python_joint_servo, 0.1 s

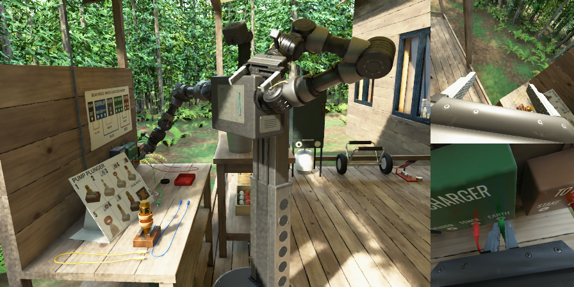R joints 39 92 -100 86 6 -17 -61, 338 -782 930, 53 -39 -76, -59 -81 0, 11. L joints 38 111 14 143 -74 1 -16, 389 473 1438, 86 11 -50, 21 -97 15, 110. Torso joints 882. Base. Camera 937 1187 1471, -50 -83 -23, -85 52 -3
right.servo_j([0.677, 1.606, -1.749, 1.500, 0.107, -0.291, -1.060])
right.gripper.move(0.011)
left.servo_j([0.669, 1.945, 0.240, 2.503, -1.293, 0.026, -0.278])
left.gripper.move(0.110)
torso.move(0.882)
base.move(0.000, 0.000, 0.000)

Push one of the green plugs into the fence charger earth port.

right.servo_j([0.693, 1.577, -1.726, 1.435, 0.067, -0.255, -1.055])
right.gripper.move(0.000)
left.servo_j([0.643, 1.958, 0.251, 2.503, -1.278, 0.019, -0.269])
